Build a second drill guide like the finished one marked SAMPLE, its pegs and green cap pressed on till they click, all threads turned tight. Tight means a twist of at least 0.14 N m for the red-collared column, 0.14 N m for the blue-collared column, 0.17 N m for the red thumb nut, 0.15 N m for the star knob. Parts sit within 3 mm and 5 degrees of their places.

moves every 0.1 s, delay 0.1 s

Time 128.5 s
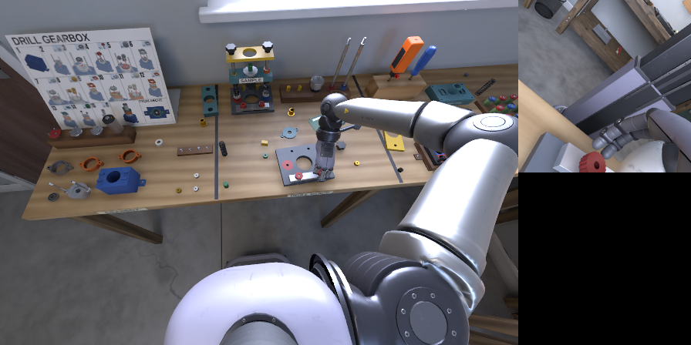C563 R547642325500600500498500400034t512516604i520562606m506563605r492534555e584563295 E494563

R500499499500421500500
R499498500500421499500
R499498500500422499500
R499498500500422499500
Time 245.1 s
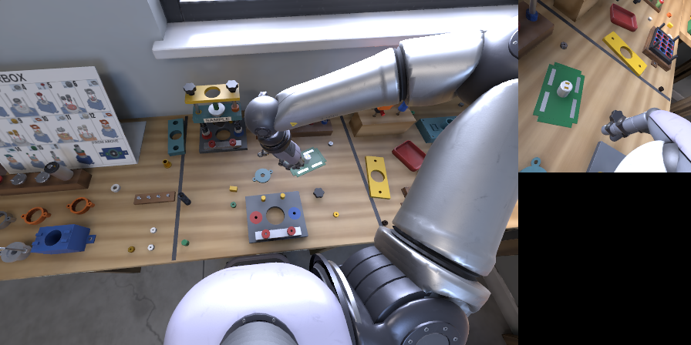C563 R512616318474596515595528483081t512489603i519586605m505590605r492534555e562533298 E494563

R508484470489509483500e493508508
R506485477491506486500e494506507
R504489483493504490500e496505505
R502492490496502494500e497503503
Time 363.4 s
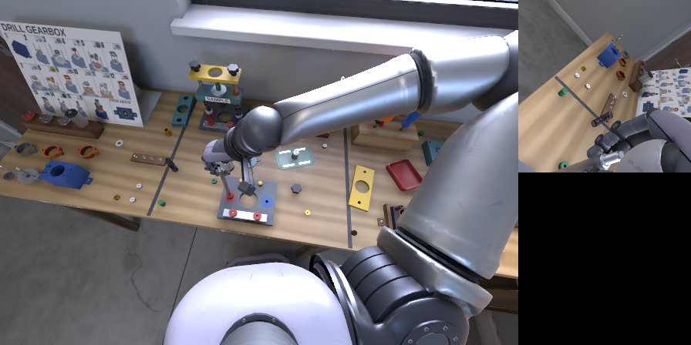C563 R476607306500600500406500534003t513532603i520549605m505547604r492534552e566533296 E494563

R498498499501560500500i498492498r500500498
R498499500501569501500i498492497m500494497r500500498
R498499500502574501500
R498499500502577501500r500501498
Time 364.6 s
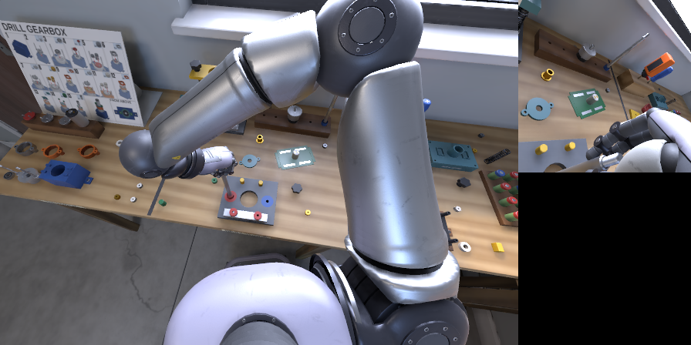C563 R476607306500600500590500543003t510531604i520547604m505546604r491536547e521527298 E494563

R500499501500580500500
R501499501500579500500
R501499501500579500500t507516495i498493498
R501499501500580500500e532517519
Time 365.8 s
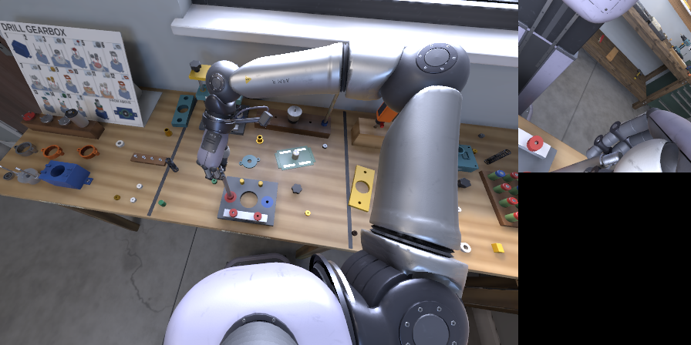C563 R476607306502600502446502416002t511532604i520549605m505545604r491536547e551545308 E494563

R500499498499561502500
R499499498499543503500
hold
hold
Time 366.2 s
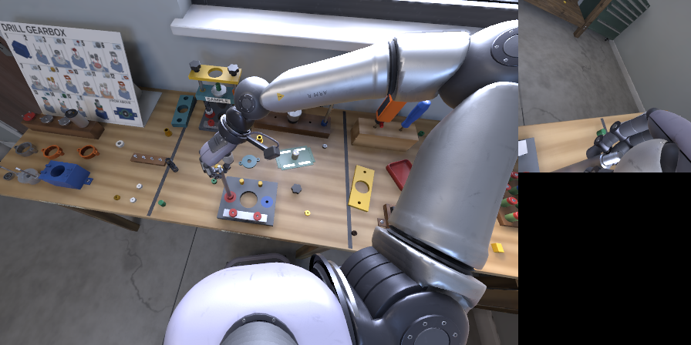C563 R476607306501600500407501463002t511532604i520549605m505545604r491536547e561536300 E494563

Rt507515494
hold
R499499498500501500500
hold
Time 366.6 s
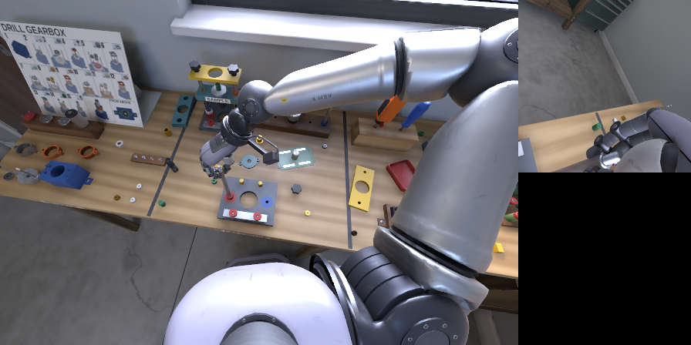C563 R476607306501600500405500469002t512532604i520549605m505545604r491536547e562534299 E494563

hold
Rt506513495i498492497m500497499
Rt503505499i499497499m500499500
Rt500499500i500501500m500501500
Rt500498500i500502500m500502500
Rt500497500i500503500m500503500
Rt500497500i500504500m500504500
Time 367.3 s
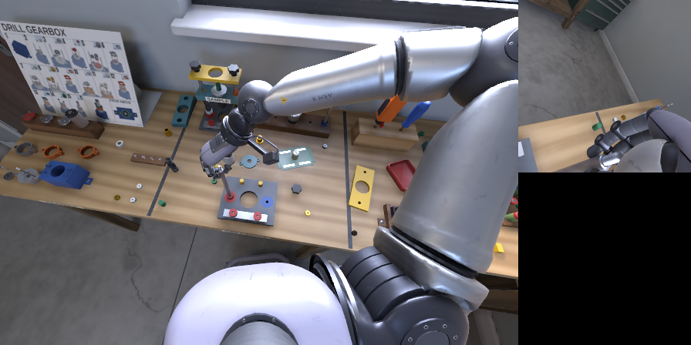C563 R476607306501600500405501469005t512530604i520550605m504546604r491536547e562534299 E494563

R499499499t501492500i500507500m500510501r500499503
Ri500505500m501511501r500498505
Rt501495500m501508501r500498506
Rm501503500r500499505
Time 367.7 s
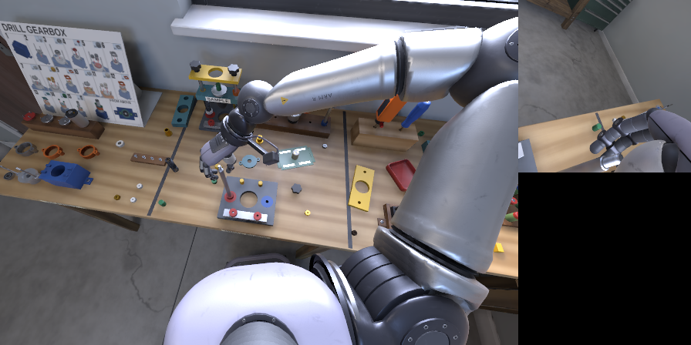C563 R476607306501600500405501469021t512523604i520557605m505556605r492535550e562534299 E494563

R499500500500499500500r500500504
R499500499500489500500m500499500
R499500499500475500500
R499500500500458500500
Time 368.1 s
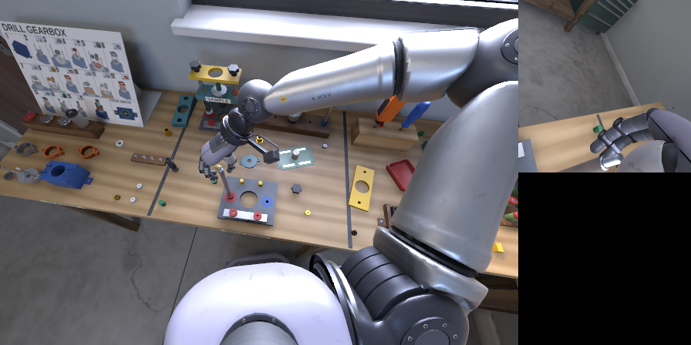C563 R476607306501600500407501464023t513522604i520557605m505557605r492534555e562535299 E494563

R499500500500443500500
R499499500499433500500
R498499499499428500500
R498499499499427500500
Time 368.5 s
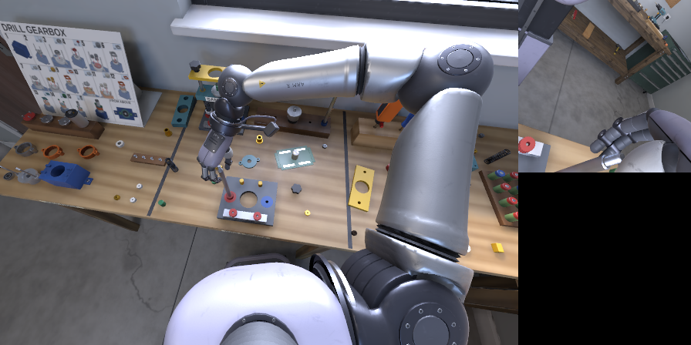C563 R476607306501600501444501417023t513522604i520557605m505557605r492534555e556544306 E494563

R499499498499426500500
R499499499499426500500
R500499499499426500500
R499499499499426500500
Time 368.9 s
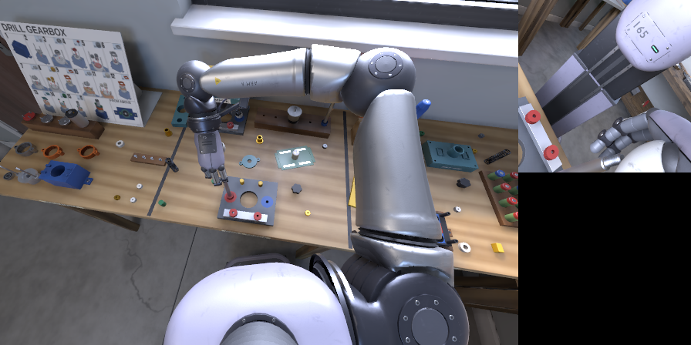C563 R476607306500600501521501402023t513522604i520557605m505557605r492534555e539549311 E494563

R499499499500426499500e457485490
R499499499500426499500e461466481
R500499498500426499500e465453473
R500499498500427499500e474451470
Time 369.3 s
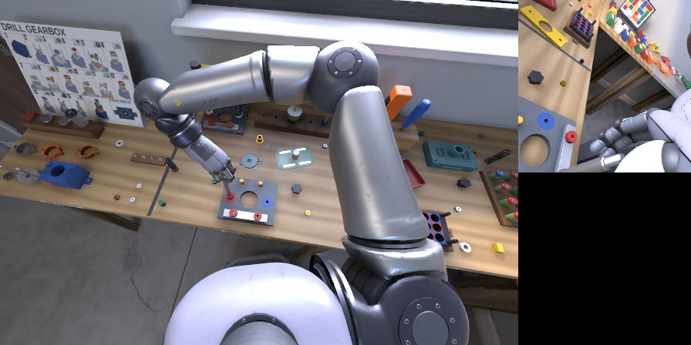C563 R475607306500600501586501448023t513522604i520557605m505557605r492534555e525546309 E494563

R501499499499427499500e486459474
R501499500499426499500
R501499500499426499500
R500499500500426499500
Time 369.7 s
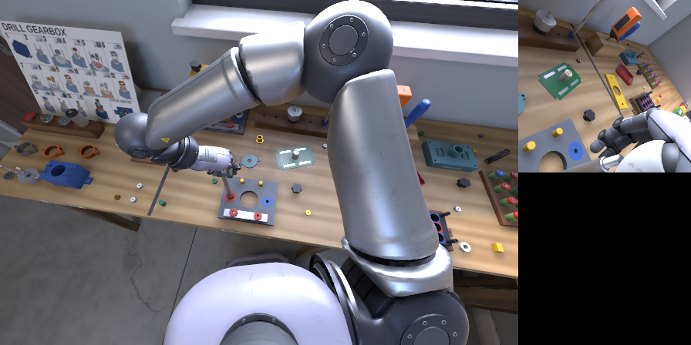C563 R476607307500600500596500526023t513522604i520557605m505557605r492534555e519532301 E494563

R500499499500426500500
R500499499500426500500
R500499499500427500500
R500499498500434499500
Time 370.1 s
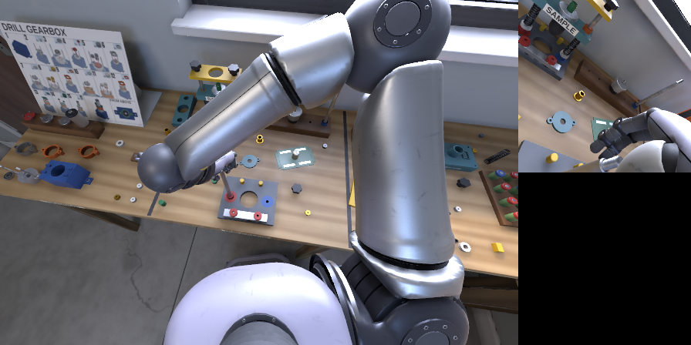C563 R476607307500600500547500588023t513522604i520557605m505557605r492534555e528528300 E494563

R500499498500443499500
R499499499501461500500
R499499499501478500500
hold
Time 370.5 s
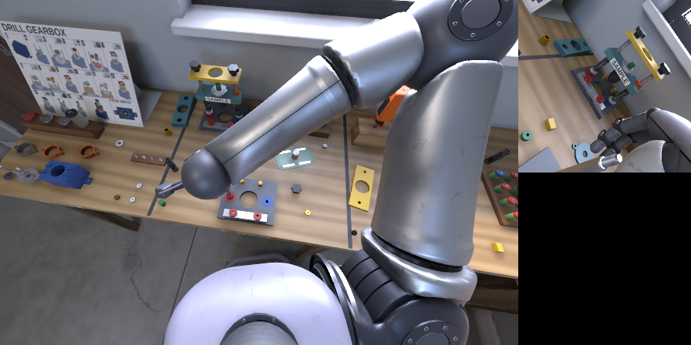C563 R476607306500600500491500600023t513522604i520557605m505557605r492534555e541527300 E494563

R499500499500497500500
hold
hold
hold
hold
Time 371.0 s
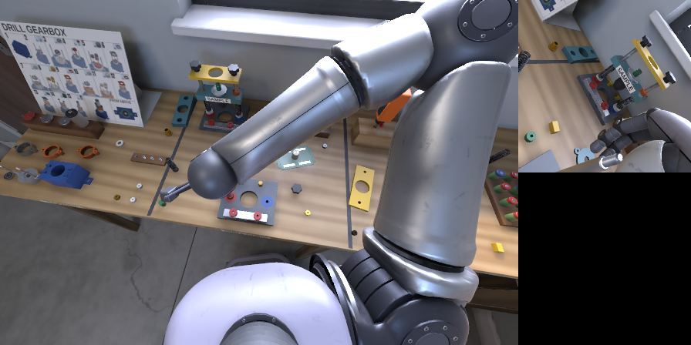C563 R476607306500600500486500599023t513522604i520557605m505557605r492534555e544528300 E494563

hold
R500500501
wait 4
Rt500505500i500496500m500495500
hold
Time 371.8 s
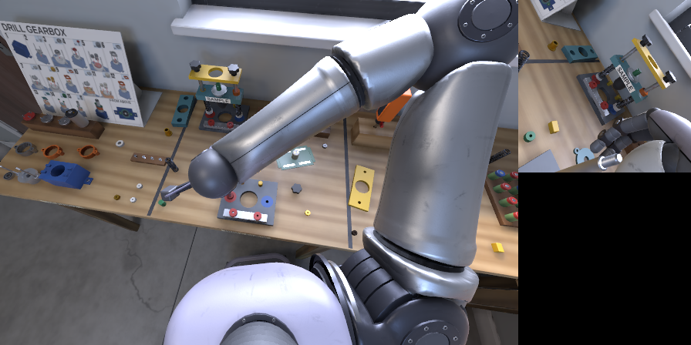C563 R476607307500600500486500599023t513522604i520557605m505557605r492534555e544528300 E494563

Rt500505500i500496500m500495500
Rt500505500i500496500m500495500
Rt500504500i500496500m500495500
Rt500499500i500496500m500496500
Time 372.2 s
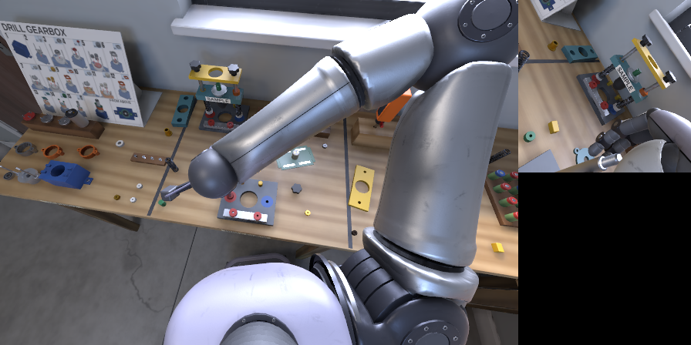C563 R476607307500600500486500599013t513527605i520552605m505551605r492534555e544528300 E494563

Rt500501500i500499500m500499500
Rt500507498i499499499m500499499
Rt501514496i499496499m500496498r500500497
Rt502519493i499493497m499493496
Ri499493498
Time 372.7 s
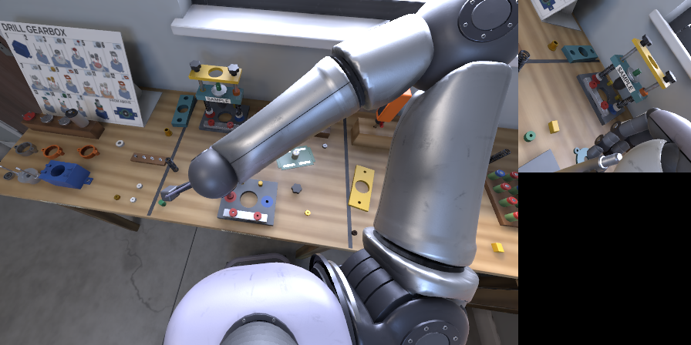C563 R476607306500600500486500599006t512529604i520549605m505547604r492534555e544528300 E494563

Ri498493497m500495498r500500498
R498499501500505500500i498492497m500498500r500500498
R498499500500517500500m500499500r500500498
R497499500500532500500r500500498
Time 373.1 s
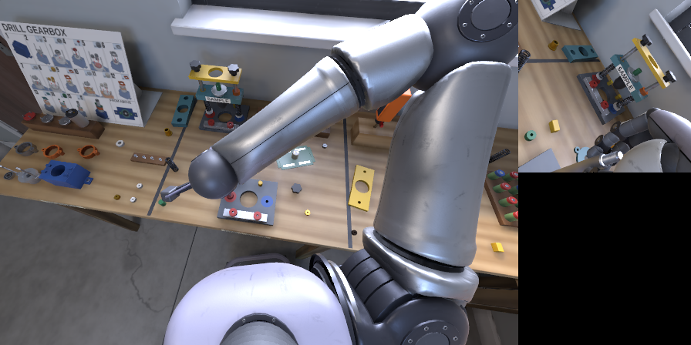C563 R476607306500600500487500599002t512531604i519549605m505543603r492534551e544528300 E494563

R497499500500548500500
R498499501500560500500r500501498
R498499501501567500500
R499499501501570499500
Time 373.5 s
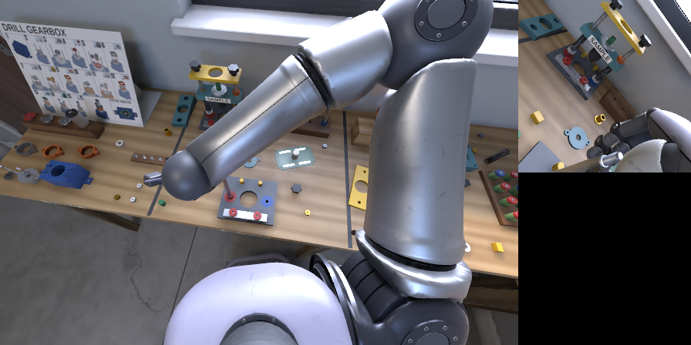C563 R476607306500600499529501596002t510531604i520548605m505544603r492534549e533527300 E494563

R499499501501571499500t506515494r500501498
R499499501501571499500
R499499501501571500500
R500499501501571500500
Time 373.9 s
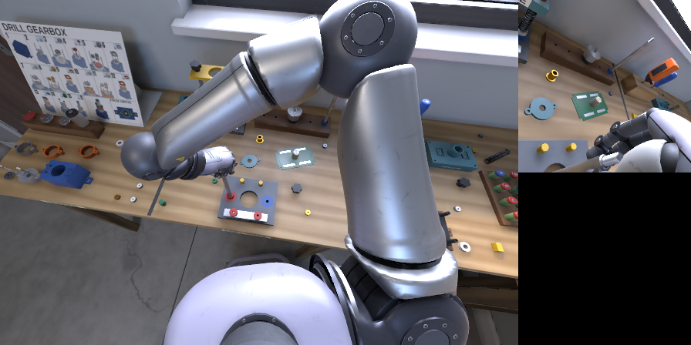C563 R476607306500600499587500549002t510531604i520548604m505544603r492536547e521530300 E494563

R500499501500572500500
R500499501500572499500
R501499501500572499500
R501499500500571499500
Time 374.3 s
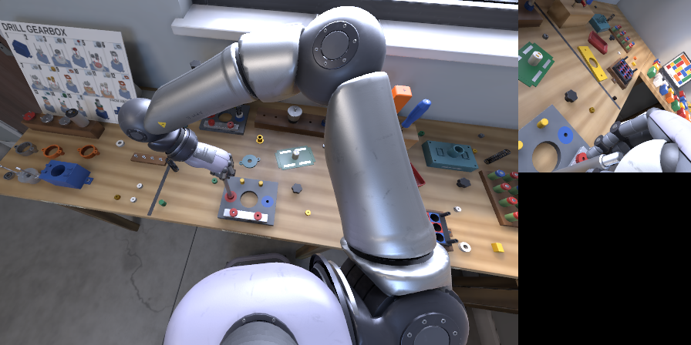C563 R476607306500600500597500474002t510532603i520548605m505545603r492536547e519534302 E494563

R501499500500571500500t507515495i498492497e532511513
R501499500500569500500e544521518
R501499500500563500500e550528519
R501499499499557499500e550527515
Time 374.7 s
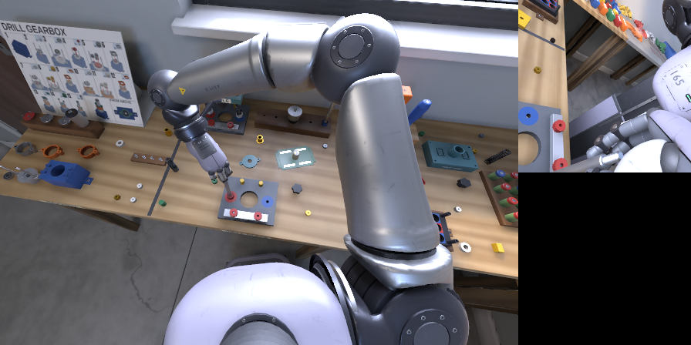C563 R475607306500600500552501414002t510532604i520548605m505544603r492536547e527538306 E494563

R501499499499553499500e549524510
R501499499499551500500
R501499499500550500500e544506498
R501499498500550500500e542501494
